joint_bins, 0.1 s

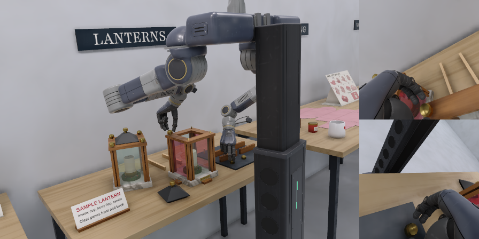R joints 82 63 -126 85 101 -68 -119, 263 -285 42, 0 0 -100, -50 86 0, 32, tips 14 23 124, 24 70 125, 6 70 125, -10 40 66, -21 39 59. L joints 11 70 -95 107 33 -98 97, 419 -22 242, 0 0 -100, -100 -7 0, 30, tips 15 -25 125, 24 -70 126, 6 -69 125, -10 -40 67, -21 -39 60. Torso joints 695. Base. Camera -525 884 591, 68 -70 -23, -73 -68 -8

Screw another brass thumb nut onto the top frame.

127 126 128 125 127 129 127 87 128 128 128 128 128 128 128 128 128 128 128 128 128 128 128 129 126 126 127 126 130 128 79 128 128 128 128 128 128 128 128 128 128 128 128 128 128 128 128 128 128 128
